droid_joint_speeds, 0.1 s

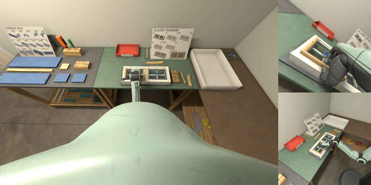R joints -4 8 110 -4 -77 5, 635 42 57, 9 -1 -100, 100 -3 9, 5, tips 22 38 129, 25 70 131, 8 54 76, -13 52 68. Torso joints 667. Base. Head 0 62. Camera 94 0 788, 47 0 -88, 0 -100 0

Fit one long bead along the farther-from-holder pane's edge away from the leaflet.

[0.00, 0.00, 0.00, 0.00, 0.00, 0.00, 0.95, 0.000, 0.000, 0.000, 0.000, 0.000, 0.000, 0.000, 0.000, 0.000, 0.000, 0.000, 0.000, 0.000, 0.000, 0.000, 0.00, 0.00, 0.00]
